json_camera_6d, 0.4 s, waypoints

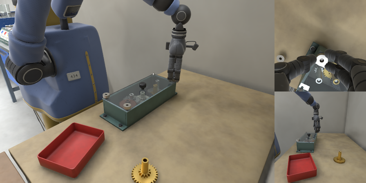R 172 -72 875, -1 88 47, -27 45 -85, 16, tips 0 -19 176, 15 18 178, -15 21 178. Base. Camera 1283, 0 -88 -48
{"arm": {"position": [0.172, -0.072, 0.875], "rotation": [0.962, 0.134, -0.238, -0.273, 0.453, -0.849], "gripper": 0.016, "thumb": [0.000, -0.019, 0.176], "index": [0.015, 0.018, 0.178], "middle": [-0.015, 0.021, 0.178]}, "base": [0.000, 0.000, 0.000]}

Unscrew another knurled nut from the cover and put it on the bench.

{"arm": {"position": [0.170, -0.072, 0.874], "rotation": [0.804, -0.282, 0.523, 0.594, 0.388, -0.705], "gripper": 0.001, "thumb": [0.000, -0.009, 0.172], "index": [0.015, 0.009, 0.174], "middle": [-0.015, 0.013, 0.175]}, "base": [0.000, 0.000, 0.000]}
